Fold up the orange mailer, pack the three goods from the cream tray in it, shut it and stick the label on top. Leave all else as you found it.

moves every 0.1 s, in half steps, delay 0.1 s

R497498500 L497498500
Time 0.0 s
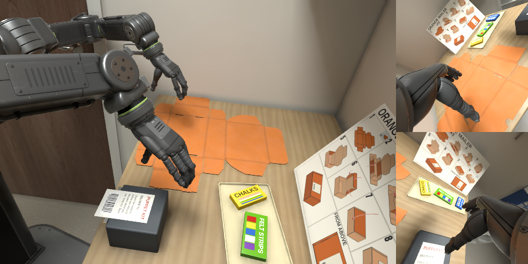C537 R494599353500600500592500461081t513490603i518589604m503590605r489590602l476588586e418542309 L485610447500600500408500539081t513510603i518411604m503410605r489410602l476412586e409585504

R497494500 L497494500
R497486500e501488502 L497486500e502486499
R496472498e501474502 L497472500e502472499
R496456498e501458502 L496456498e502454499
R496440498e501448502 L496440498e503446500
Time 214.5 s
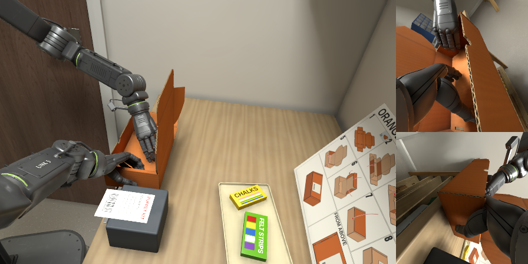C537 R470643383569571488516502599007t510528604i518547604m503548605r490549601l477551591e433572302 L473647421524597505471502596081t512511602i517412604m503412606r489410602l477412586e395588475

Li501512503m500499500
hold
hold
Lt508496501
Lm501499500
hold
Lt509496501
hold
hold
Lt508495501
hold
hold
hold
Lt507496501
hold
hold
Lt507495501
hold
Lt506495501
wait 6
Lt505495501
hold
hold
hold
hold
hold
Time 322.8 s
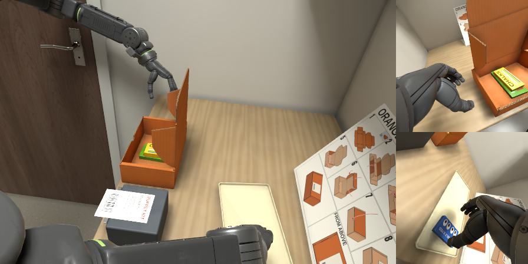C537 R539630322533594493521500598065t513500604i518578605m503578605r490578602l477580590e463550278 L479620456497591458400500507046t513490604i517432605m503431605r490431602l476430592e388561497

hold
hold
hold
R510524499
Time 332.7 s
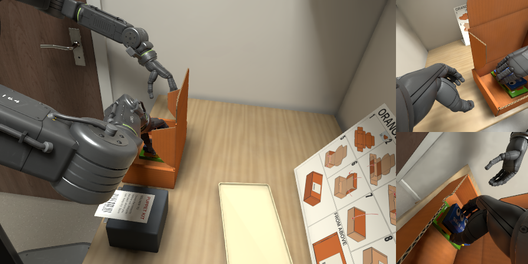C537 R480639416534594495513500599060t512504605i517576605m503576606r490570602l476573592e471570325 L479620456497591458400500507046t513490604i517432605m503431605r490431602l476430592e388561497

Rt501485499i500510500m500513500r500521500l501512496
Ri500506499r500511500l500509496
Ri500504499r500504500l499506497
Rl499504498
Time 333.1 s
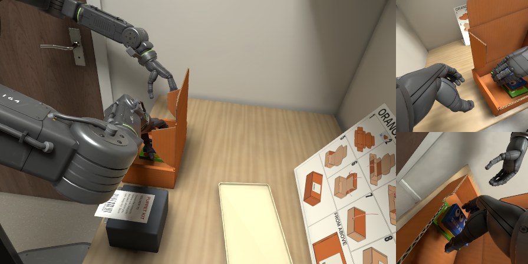C537 R480639416534594495513500599081t513490603i517586605m503589606r490590602l477586587e471570325 L479620456497591458400500507046t513490604i517432605m503431605r490431602l476430592e388561497

hold
hold
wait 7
R499494498
R499470498
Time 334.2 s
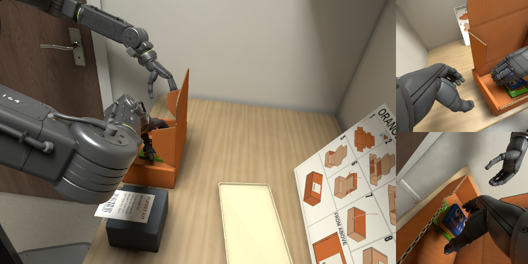C537 R480638416534594495513500599081t513489603i518589604m503589606r490590602l476588586e471570325 L479620456497591458400500507046t513490604i517432605m503431605r490431602l476430592e388561497

R497444497
R482422491e521460488
R462416482501500502500e520460481
R434430461501500504500
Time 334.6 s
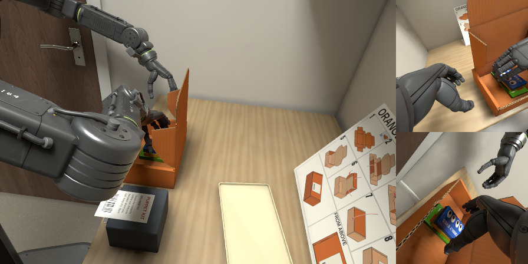C537 R478629416534594496513500599081t513489603i518589604m503589606r490590602l476588586e473565323 L479620456497591458400500507046t513490604i517432605m503431605r490431602l476430592e388561497

R414452441501500507500
R420474429505508512500
R438486429510516515500
R463492437515526518500
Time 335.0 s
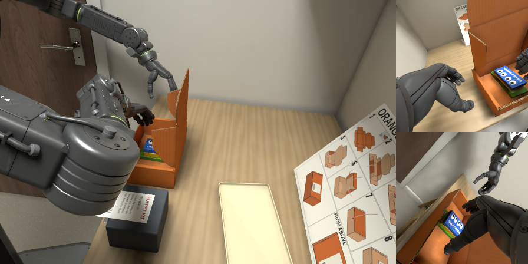C537 R466622406529596497516498599081t513489603i518589604m503589606r490590602l476588586e472566314 L479620456497591458400500507046t513490604i517432605m503431605r490431602l476430592e388561497

R481496443518532521500
R492496447519536523500
R496496449521538525500
R496496449522540523500e468516433
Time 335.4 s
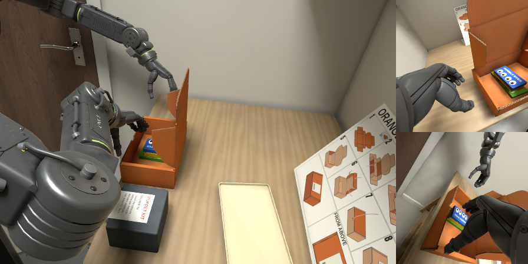C537 R464622398517598503535491593081t513489603i518589604m503589606r490590602l476588586e468570303 L479620456497591458400500507046t513490604i517432605m503431605r490431602l476430592e388561497

R496498449522540523500
R499498452521540522500
R500496456519540520500 L499498498
R504496461518542519500
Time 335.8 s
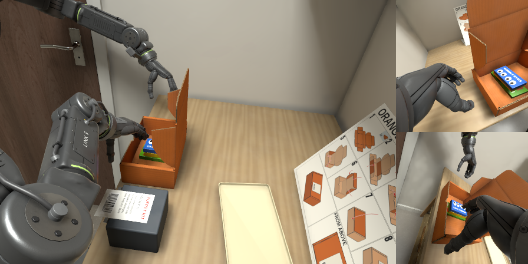C537 R463621391507599511556487582081t513489603i518589604m503589606r490590602l476588586e462572293 L479620456497591458400500507046t513490604i517432605m503431605r490431602l476430592e388562497

R503496463517544517500
R505498465516544516500
R506498466516544516500
R506498466516544516500
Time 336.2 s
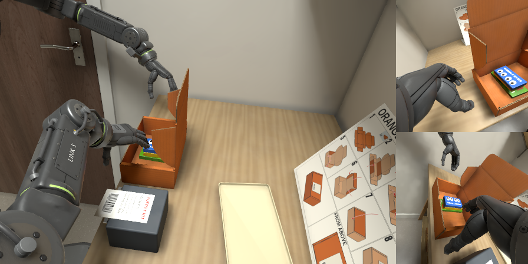C537 R464621386501598520575486565081t513489603i518589604m503589606r490590602l476588586e456575287 L479620456497591458400500507046t513490604i517432605m503431605r490431602l476430592e388562497

R506496466516544516500e471510475
R505496465516546516500e472508476
R506496466516546516500
R506498469516546516500
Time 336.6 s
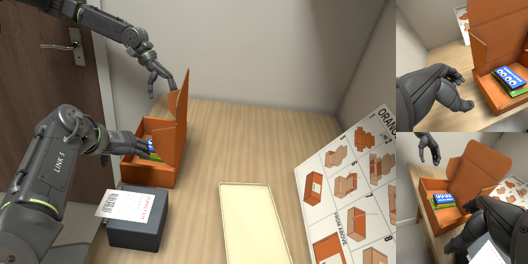C537 R465620381498596528589489543081t513489603i518589604m503589606r490590602l476588586e452576283 L479620456497591458400500507046t513490604i517432605m503431605r490431602l476430592e388562497

R508498472514544514500
R511500483513546513500
R516502492513546510500
R520504499512548508500
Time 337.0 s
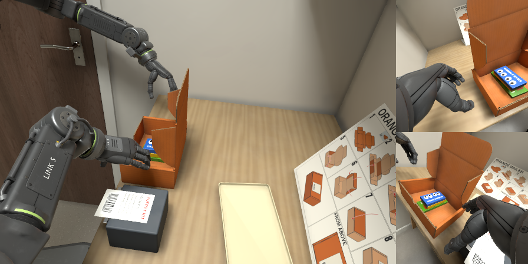C537 R467620378499593536598494519081t513489603i518589604m503589606r490590602l476588586e448579282 L479620456497591458400500507046t513490604i517432605m503431605r490431602l476430592e388562497

R519502507511546507500
R517496517511540507500e420588548
R516496516509536505500e342630570
R514502501507534505500e280644595
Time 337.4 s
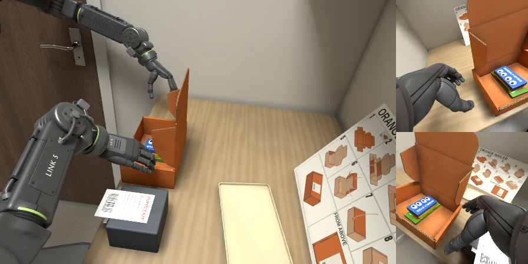C537 R471619381503591542600498497081t513489603i518589604m503589606r490590602l476588586e439591288 L479620456497591458400500507046t513490604i517432605m503431605r490431602l476430592e388561497

R511510483501528504500e306606586
R506512476e373556560
Re441522529
hold
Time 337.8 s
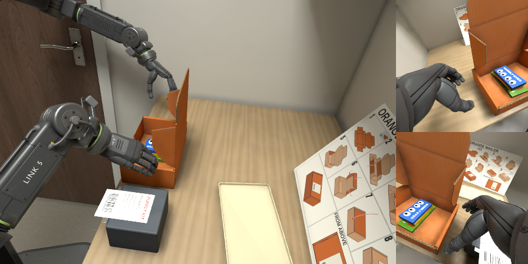C537 R472620380506591542599500485081t513489603i518589604m503589606r490590602l476588586e415604299 L479620457497591458400500507046t513490604i517432605m503431605r490431602l476430592e388562497

R502502496499502498500
hold
hold
R507510512 L524466482494504490500t500495500i500504500m500505500r500504500l500504500
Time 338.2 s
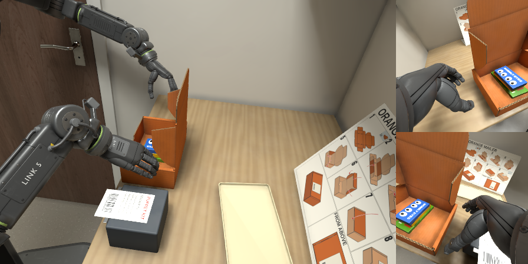C537 R473621379507591541599500484081t513489603i518589604m503589606r490590602l476588586e414604299 L479620456497591458400500507046t513490604i517432605m503431605r490431602l476430592e388562497

R518522524 L550434466487506482500i500505500r500505500
R528534534 L571404457484508477500t500498500i500501500m501500500l500504500
R530540535 L571390457483506480500t500490499i500505499m500502499
R521538525 L563378463488504486500t500499500i500501500m500501500
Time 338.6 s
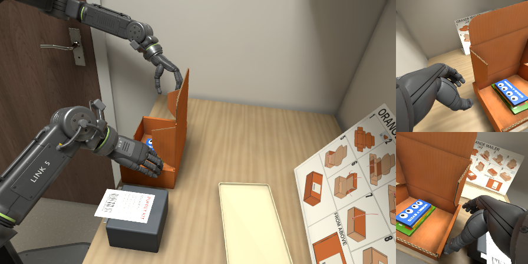C537 R476625384507591541599500484081t513489603i518589604m503589606r490590602l476588586e416605304 L489608451504587452401510510038t513485604i517435605m503434605r490436602l477434592e393563495

R510532512 L552370469t500493500i500504500m500503500
R501528502 L545364470t501486497i500508499m500506499
R499526498 L539368462500500497500t500502500i500499500m500501500
R497520497 L527386433503500497500i500497500
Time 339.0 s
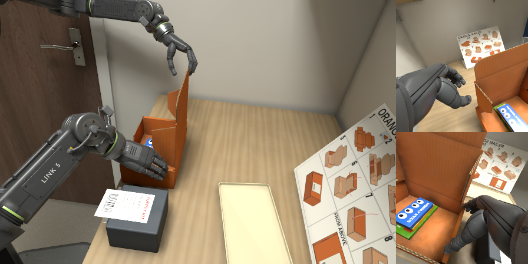C537 R478630386507591542599500484081t514488603i518589604m503589606r490590602l476588586e415606305 L497587446506586449401513511021t513475603i517442604m503440604r490436602l477434592e400560495

L513414406506500498500m500497501
R497514500t497502501 L502458402
Rt495503501 L496496414504500499500
L493524430
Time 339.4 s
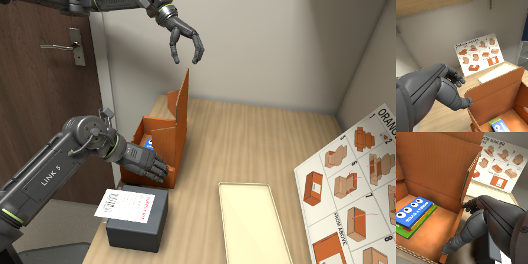C537 R478630385506590542599501485081t517487603i518589604m503589606r490590602l476588586e416605305 L498578433507587452402514511035t513484604i517437605m503437605r490436602l477434592e408560492

Rt493504501 L494536437e519522482
Rt493504501 L494542440
Rt492504501 L495542444
L494530458
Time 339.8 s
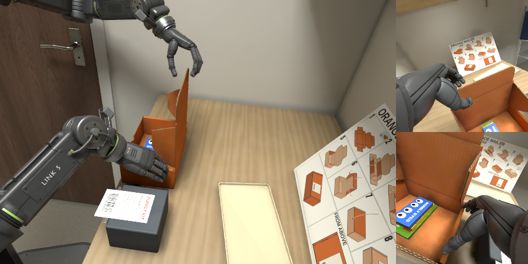C537 R478630386506590542599501484081t516488603i518589604m503589606r490590602l476588586e416605305 L498584423507588452402514511035t513484604i517437605m503437605r490436602l477434592e411564489

Rt491505501 L496516477
hold
Rt490506501
Ri499499500 L499500498
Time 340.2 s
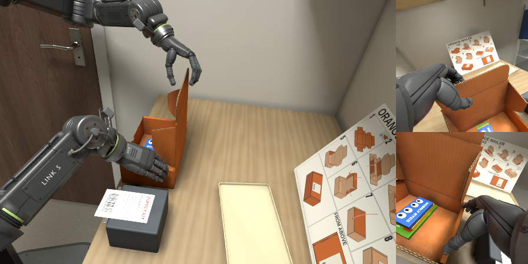C537 R478630386506590542599501484081t515488603i518590604m503589606r490590602l476588586e416606305 L497586420507588452402514511035t513484604i517437605m503437605r490436602l477434592e412566488

Rt490506501
Rt489506501 Lt500496500i500504500m500505500r500505500l500504500
hold
Rt489507501 L500500500m500505500r500505500l500504500
Lt500496501i500504501m500505500r500505500l500505500
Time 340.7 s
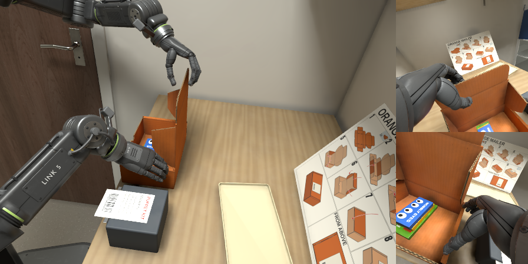C537 R478630386506590542599501484081t515488603i517590604m503589606r490590602l476588586e416606305 L497586420507588452402514511028t513481604i517440605m503441605r490440602l477438592e412566488

Rt488507501 Lm500505500r500505500
Rt488508501 Lt500497500i500505500m500505500r500505500l500505500
Ri500498501 Lt500495500i500507500m500505500r500505500l500506500
Lt500495500i500507500m500505500r500505500l500506500
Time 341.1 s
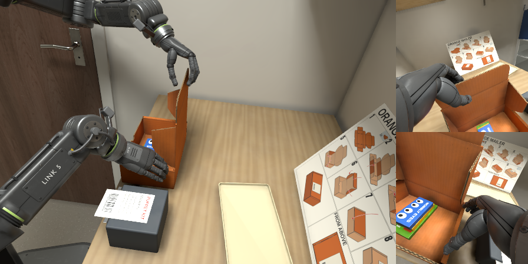C537 R478630386506590542599501484081t514488603i517590604m503589606r490590602l476588586e416606305 L498586420507588452402514511020t513478605i517444606m503446605r490446602l477443592e412566488

Rt488508501 Lt500495500i500506500m500506500r500505500l500506500
Ri500497500 Lt500495500i500507500m500506500r500505500l500506500
Rt487509500 Lt500494500i500507500m500506500r500506500l500506500
Lt500495500i500507500m500506500r500506500l500506500
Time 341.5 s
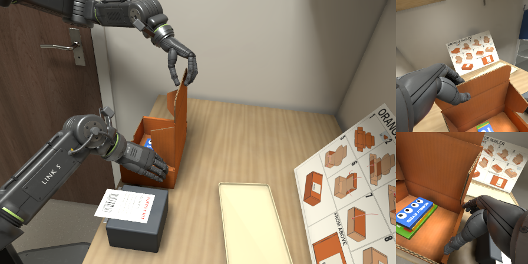C537 R478630386506590542599501484081t514488603i517590604m503589606r490590602l476588586e416606306 L498586420507588452402514511007t513472605i517452606m503453606r490452602l477450592e412566488

Ri500496501 Lt500494500r500505500l500505500
Ri500495502 Li500504499
Rt488510501i500493503 Lt501486495i500508497m500503498r500505500l500506499
Ri500491503 Lt503473487i499514494m501506496
